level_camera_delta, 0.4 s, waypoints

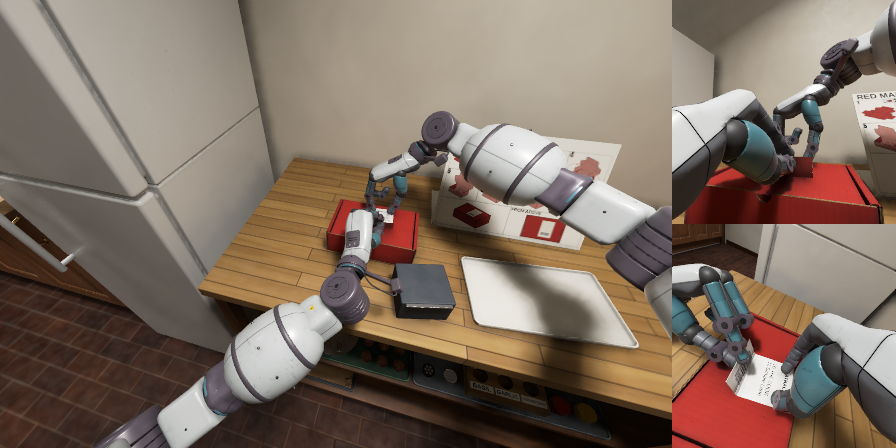R 135 497 577, -5 98 -20, -96 1 26, 16, tips 21 33 153, 23 84 155, 9 55 93. L 112 482 501, 47 48 74, 26 73 -64, 0, tips 24 -47 153, 29 -62 155, 9 -56 79. Base. Head -2 44. Camera 593, 0 70 71, 100 0 0

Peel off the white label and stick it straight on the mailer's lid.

R501510499500500501506t495495500i499502500m500500500 L500490502501500500501t506482494i499517493m500500500
